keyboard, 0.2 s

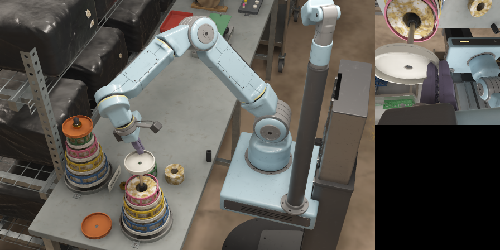R -173 1089 1087, 31 95 -1, 4 0 100, 2. Base. Camera 1382, -2 68 74, 100 3 0

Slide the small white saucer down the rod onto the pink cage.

> a1 x2
